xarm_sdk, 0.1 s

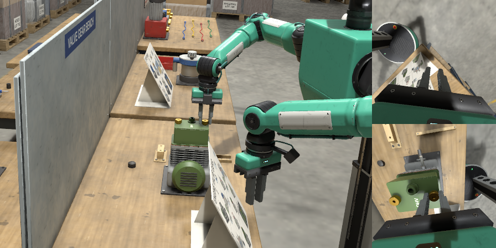R 375 -416 256, 0 0 -100, -98 20 0, 24. L 452 323 320, -1 0 -100, 92 39 -1, 19. Base. Camera 924 1455 933, -23 -91 -34, -97 23 6
right.set_servo_cartesian([375.2, -416.2, 256.2, 179.9, -0.2, -101.7])
right.set_gripper_position(188)
left.set_servo_cartesian([452.2, 322.8, 319.7, -179.6, 0.0, 112.7])
left.set_gripper_position(147)
base.move(0.0, 0.0, 0.0)

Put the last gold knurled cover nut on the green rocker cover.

right.set_servo_cartesian([375.4, -414.8, 255.4, 179.8, -0.2, -119.2])
right.set_gripper_position(265)
left.set_servo_cartesian([452.3, 323.2, 319.7, -179.6, 0.0, 112.7])
